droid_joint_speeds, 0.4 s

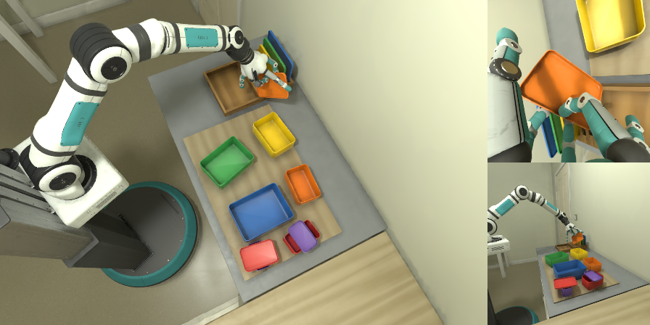R joints 4 43 81 -39 35 -70, 785 -147 178, 39 -40 -83, 3 91 -42, 150, tips 0 -111 135, -12 4 127, 66 91 133, -15 20 148, -25 -7 147. Torso joints 733. Base. Camera 227 -546 1104, 26 23 -94, 71 -71 2

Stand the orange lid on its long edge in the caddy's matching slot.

[-0.11, 0.09, 0.03, -0.06, -0.67, 1.63, 0.06, 0.000, 0.000, 0.000, 0.019, -0.007, 0.019, 0.000, 0.000, 0.000, -0.015, 0.009, 0.000, -0.011, 0.001, 0.003, 0.000, 0.000, 0.000, 0.000]
